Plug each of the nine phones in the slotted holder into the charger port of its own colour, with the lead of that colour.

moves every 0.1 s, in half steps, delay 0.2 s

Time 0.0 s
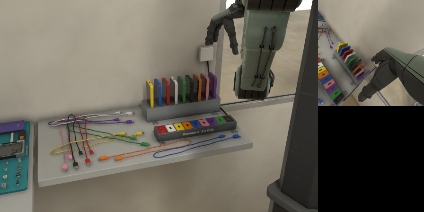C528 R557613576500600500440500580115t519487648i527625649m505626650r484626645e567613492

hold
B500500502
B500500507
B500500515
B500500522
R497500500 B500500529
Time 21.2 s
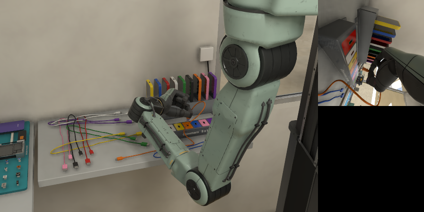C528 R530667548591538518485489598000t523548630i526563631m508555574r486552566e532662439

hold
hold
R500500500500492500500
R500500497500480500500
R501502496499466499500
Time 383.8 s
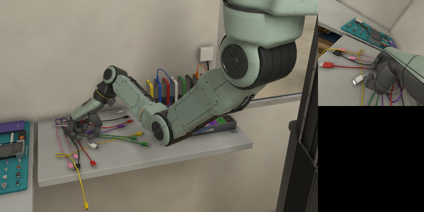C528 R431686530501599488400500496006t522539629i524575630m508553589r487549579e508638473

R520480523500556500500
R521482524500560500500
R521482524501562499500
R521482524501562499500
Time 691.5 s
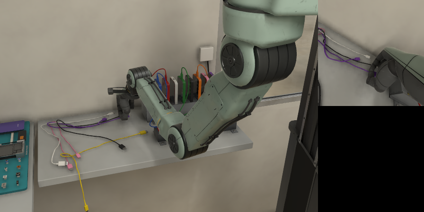C528 R461687569488599496471500596000t523547629i526561631m508555573r486552566e520646469

R500496500500502500500
R501490496500506500500
R501480490500514500500
R502474486500520500500
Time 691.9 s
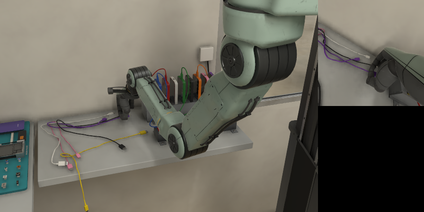C528 R461686569488599496472500596000t523547629i526561631m508554575r486552567e520646469

R501468477500528500500t502517490i503484489m500500501
R502468467500536500500t503520487i504482486
R503474457501544499500t503523485i504479484
R503484452499550499500t504525483i506477481
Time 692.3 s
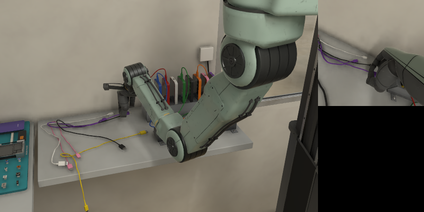C528 R461681566487599498487500599000t523547629i526561631m508554575r486552567e519648466

R500492449499554499500t504528480i506475478
R498500448499554499500t505530478i507473476
R497504455499548499500
R497506465499538499500
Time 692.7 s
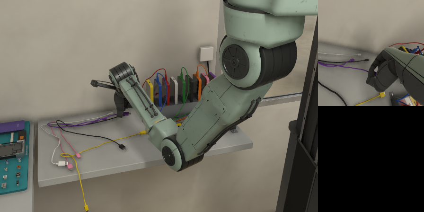C528 R462676556487599504524500597000t523548629i525561631m508554576r486552567e515650459

R496506475499528499500
R496504483499518499500
R500502492
hold
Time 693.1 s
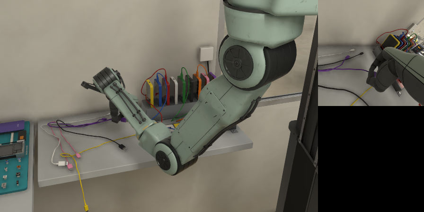C528 R461677548489599507552500585000t523548629i525561631m508554576r486552567e511650456

R500500500499500499500
hold
hold
R500504497500508500500
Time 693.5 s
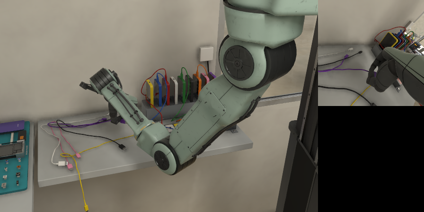C528 R461678547490599507555500584000t523548629i525561631m508554576r486552567e510649456

R501508496500516500500
R498512493500528500500
R497518492500540500500
R498528493500552500500
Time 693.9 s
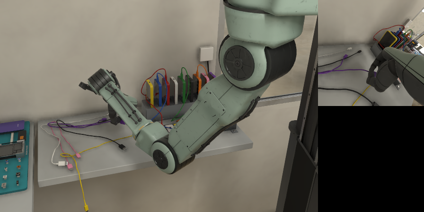C528 R461679546490599507560500580000t523548629i525561631m508554576r486552567e509649456

R498532496500558500500
R500532500499556499500
R500532506499548499500
R502526507500538500500
